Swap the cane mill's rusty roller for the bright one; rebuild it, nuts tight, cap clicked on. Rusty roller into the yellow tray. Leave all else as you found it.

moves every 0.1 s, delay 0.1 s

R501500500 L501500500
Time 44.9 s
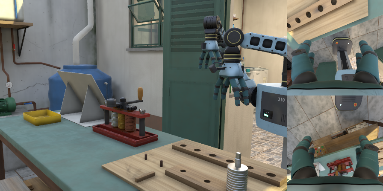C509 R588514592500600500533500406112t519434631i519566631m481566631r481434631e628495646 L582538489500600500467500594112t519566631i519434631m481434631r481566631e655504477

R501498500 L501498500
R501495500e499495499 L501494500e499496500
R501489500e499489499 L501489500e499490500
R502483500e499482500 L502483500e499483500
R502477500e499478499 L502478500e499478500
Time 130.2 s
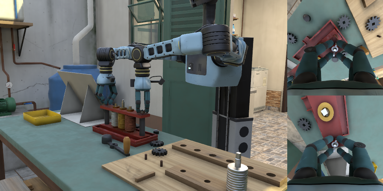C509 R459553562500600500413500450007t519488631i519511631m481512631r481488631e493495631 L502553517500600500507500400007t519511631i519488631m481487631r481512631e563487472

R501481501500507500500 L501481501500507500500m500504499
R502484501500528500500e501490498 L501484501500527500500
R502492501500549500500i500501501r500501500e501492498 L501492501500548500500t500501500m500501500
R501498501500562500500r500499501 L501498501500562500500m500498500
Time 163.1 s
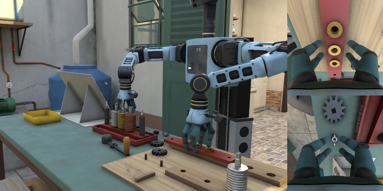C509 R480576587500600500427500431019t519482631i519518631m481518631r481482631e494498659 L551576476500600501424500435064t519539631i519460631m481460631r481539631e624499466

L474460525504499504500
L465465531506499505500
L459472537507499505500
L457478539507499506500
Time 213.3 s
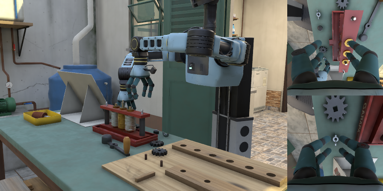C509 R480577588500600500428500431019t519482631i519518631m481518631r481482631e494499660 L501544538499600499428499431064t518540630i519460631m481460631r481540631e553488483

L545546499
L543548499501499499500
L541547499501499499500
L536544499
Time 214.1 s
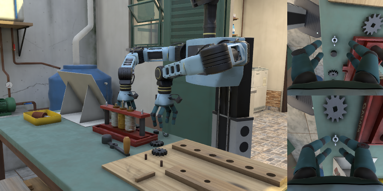C509 R480577588500600500428500431019t519482631i519518631m481518631r481482631e494499660 L527575537500600500429500429064t518540630i519460631m481460631r481540631e564502473

hold
L502501500
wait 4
L500500501
hold
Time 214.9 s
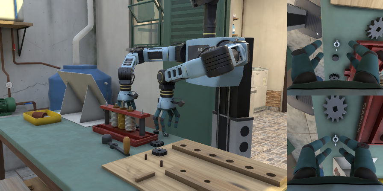C509 R480577588500600500428500431019t519482631i519518631m481518631r481482631e494499660 L529577537501600500429500429064t518540630i519460631m481460631r481540631e565504473

hold
hold
R501506500500501500500 L501499500t500493500i500506500m500506500r500494500
R501513499500502500500 L501498500t500487500i500512500m500512500r500488500
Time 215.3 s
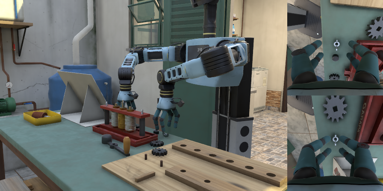C509 R480577588500600500428500431019t519482631i519518631m481518631r481482631e494499660 L529577537501600500429500429064t518540630i519460631m481460631r481540631e565504473

R501518499500502500500 Lt500488500i500512500m500512500r500488500
R501517500 Lt500488500i500512500m500512500r500488500
R501511501 Lt500489500i500512500m500512500r500488500
L501501500t500497500i500506499m500506499r500494499
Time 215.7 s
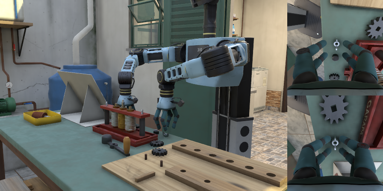C509 R480583588500600500426500432019t519482631i519518631m481518631r481482631e494502658 L529577537501600500429500429035t518524631i519474631m481474631r481526631e565504473

L499507498500501501500t500486495i500524491m500524491r500476491e499500501
L498514497500502501500t500497499i500506498m500506498r500494498
L498518497t500485494i500522490m500523490r500478490
L500517499t500505503i500493504m500494504r500506504
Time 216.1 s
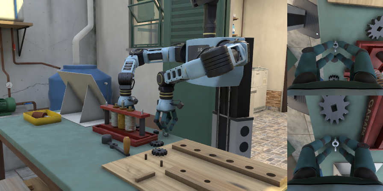C509 R480584588500600500426500432019t519482631i519518631m481518631r481482631e494502658 L528580536500600500429500430010t518514628i519489627m481489627r481511627e565504473

L501511500t500494498i500510497m500510497r500490497
Lt500508504i500488506m500489505r500511505
Li500489504m500488504r500511504
Li500487504m500486504r500513504
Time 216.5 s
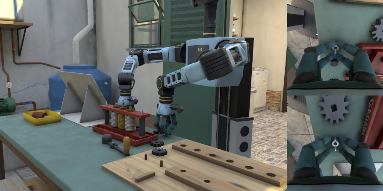C509 R480584588500600500426500432019t519482631i519518631m481518631r481482631e494502658 L528584536500600500428500430009t518514630i519490629m481489629r481511629e565506474

Li500494502m500494502r500505502
Li500499500m500499500r500501500
L501499500m500502500
R501500500 Li500501500
R501500499
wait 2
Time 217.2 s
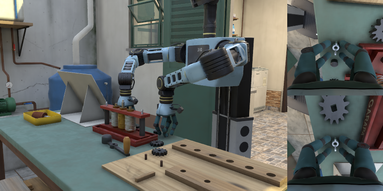C509 R480584588500600500426500432019t519482631i519518631m481518631r481482631e494502658 L528584536500600500428500430020t518518631i519482631m481482632r481518631e565506473

R501499500
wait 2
R501500500t500504500i500496500m500496500r500505500 L501500499t500495500i500505500m500506500r500495500
L501501498
Ri500496500m500496500 Lt500494500i500505500m500506500r500495500
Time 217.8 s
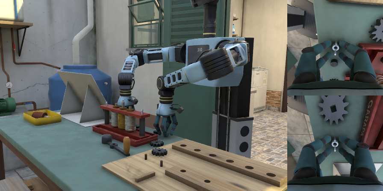C509 R480584587500600500426500432016t519484631i519516631m481516631r481484631e494502658 L528584536500600500428500430016t518516631i519484631m481484632r481516631e565506473

R501500501t500504500i500496500m500496500r500505500 Lt500495500i500505500m500506500r500495500
Ri500496500m500496500r500505500 Lt500495500i500505500m500506500r500495500
Rt500504500i500496500m500496500r500505500 Lt500494500i500505500m500506500r500495500
Rt500504500i500496500m500496500r500505500 Lt500494500i500505500m500505500r500495500
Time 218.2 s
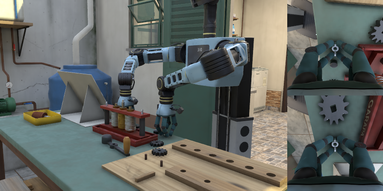C509 R480584587500600500426500432007t519489631i519512631m481512631r481490631e494502658 L528584536500600500428500430004t518509631i519490631m481491632r481511631e565506473

Rt500504500i500496500m500496500r500505500 Lt500499499i500502499m500503498r500498499
Rt500504500i500496500m500498500r500501500 Lt500493496i500512494m500513493r500488494
R501497500t500502499i500496498m500495498r500505498 L501498500t500487492i500522487m500522487r500479488
R501485500500501500500t500508496i500486493m500485493r500515492 L500486500500497500500t500483490i500526484m500526483r500474484
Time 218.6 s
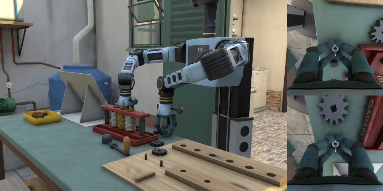C509 R480584587500600500426500432001t519492631i519509631m481510631r481492632e494502658 L528584536500600500428500430000t518507631i519492631m481493631r481509631e565506473

R499469499500502500500t500514492i500477486m500476486r500524485 L498472499500493500500m500526484r500475485
R496453496500504500500t500515491i500476485m500475485r500526484 L493458495500485500500
R491443492500506500500r500525485 L487450491500478500500t500485492
R485441486500508500500i500477486 L479448486500471500500e502476497
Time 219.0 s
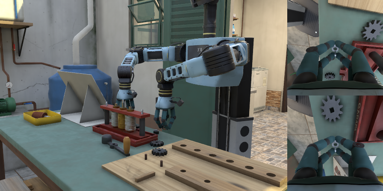C509 R479573587500600500424500435000t519493629i519507630m481508630r481494630e494499659 L526574535500600500437500423000t518506630i519492630m481494631r481508630e566503472

R478444479500509500500t500514493 L473450483500466500500
R470451473500510500500e495481468 L468453479500463500500
R466458468500509500500e496482461 L466456477500462500500
R465468468500508500500 L463460476500464500500
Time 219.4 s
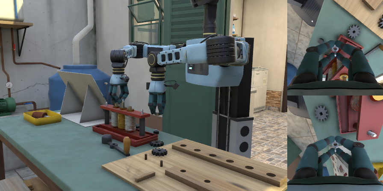C509 R470554579500600500417500444000t519493629i519507630m481508630r481494630e493492654 L516556528500600500473500404000t518506630i519492630m481494631r481508630e567495471

R467477469500506500500 L462465475500466500500
R472486475500504501500 L463473476500472500500
R479493481500503501500 L467482479499478500500
R488497489 L475494484499485501500
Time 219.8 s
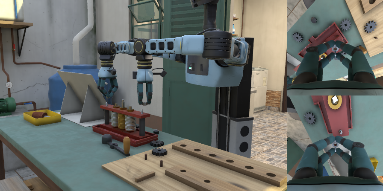C509 R459546568501600500414501450000t519493629i519507630m481508630r481494630e492488639 L503545519501600501513501401000t518506630i519492630m481494631r481508630e565491473

R495499496 L484504490499490501500
L492507495
L498504499500498501500
hold
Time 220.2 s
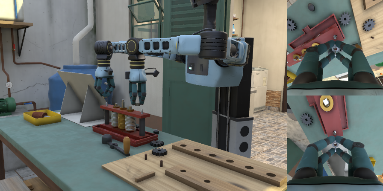C509 R456546566501600500413500451000t519493629i519507630m481508630r481494630e493488634 L497546515500600500524500403000t518506630i519492630m481494631r481508630e562491475

hold
R506502493 L511502503
R511505486 L519505505
R511507487 L519507505
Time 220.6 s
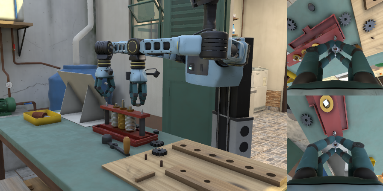C509 R457546565500600500413500451000t519493629i519507630m481508630r481494630e493488634 L498546516500600500525500403000t518506630i519492630m481494631r481508630e562491475

R507508493 L511508503
R503509499 L504509501
R501511501 L501510502
R500512502 L500511501
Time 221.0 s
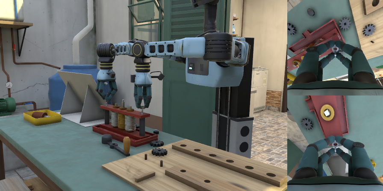C509 R459549562500600500413500451000t519493629i519507630m481508630r481494630e493490631 L502549517499600500525500403000t518506630i519492630m481494631r481508630e565492473

R501511501 L501511501
R501508501 L501509500
hold
hold
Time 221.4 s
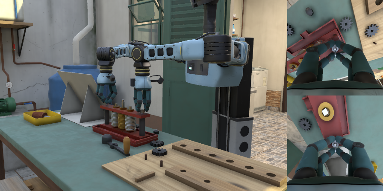C509 R459553562500600500413500451000t519493629i519507630m481508630r481494630e493492631 L502553517500600500525500403000t518506630i519492630m481494631r481508630e565494473

hold
R501499501500508500500t500507497i500488494m500487493r500513493 L501499500500507499500t500492497i500514494m500514494r500487494
R500499501500518500500t500500501i500501500m500501500r500501500 L501498500500517499500t500501500i500501500m500501500r500501500
R500499501499535500500t500498500i500502500m500502500r500498500 L501498500499535500500t500502500i500498500m500498500r500502500
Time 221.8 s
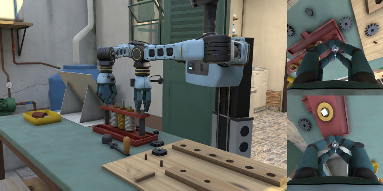C509 R459553562500600500411500455000t519492630i519507630m481509630r481494630e493492631 L502553517500600500520500402000t518507630i519492631m481493631r481508630e565494473

R500499501499549500500 L501499500500550500500t500503500i500498500m500498500r500502500e500498500
R500499501500559500500 L501499500500559500500t500502500i500499499m500498499
R501499501500562500500 L501499501500562500500
R501499501500563500500t500502499 L501500501500563500500
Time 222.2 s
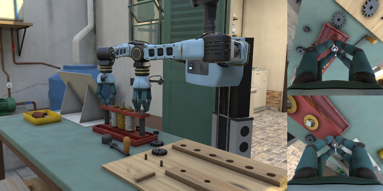C509 R459553562500600500401500512004t519489630i519509630m481511631r481492631e493491631 L502553517500600500462500407007t518510630i519487632m481491631r481512631e565493473

R501499501500564500500m500499499 L501499501500564500500i500503499r500499499
R501499501500564500500t500503499m500498499 L501499501500564500500i500503499
R501499501500564500500e501496497 L501499501500564501500i500504498
R501499501499563500500 L501499501500563501500
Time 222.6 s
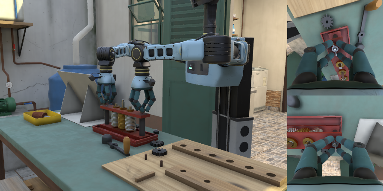C509 R459553562500600500438500579003t519490630i519509630m481511630r481492630e493490631 L502553517500600500408501461007t518510630i519487631m481491631r481513631e564494473

R501499501499563500500t500503499 L501499501500563500500i500504498r500497498e500498500
R501499501500563500500 L500499501499563500500
R501499501500564499500 L500499501499564500500i500504499
R501499501500564499500t500503499m500498500 L501499501500564500500r500497499
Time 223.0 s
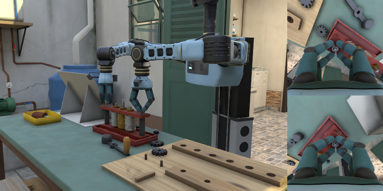C509 R459553562500600500511500599002t519491630i519509630m481511630r481492630e493489631 L502553517500600500407500537006t518510630i519488630m481491631r481512630e564494473

R501499502500564500500 L501499501500564500500
R501499502500563500500t500502498m500497499 L501499501500563500500
R501499501500563500500e502495497 L501499501500563500500
R501499501500563500500 L501499501500563500500e500500500
